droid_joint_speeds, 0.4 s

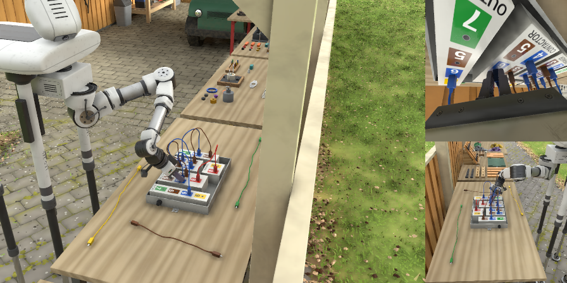R joints -48 106 109 137 120 93 42, 648 7 75, 44 44 -79, -71 70 0, 12. Torso joints 683. Base. Camera 1152 -1315 1026, -24 84 -48, 96 28 2

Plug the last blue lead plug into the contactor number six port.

[0.00, 0.00, 0.01, 0.00, 0.00, 0.00, 0.00, 0.77, 0.001, 0.000, 0.000, 0.000]
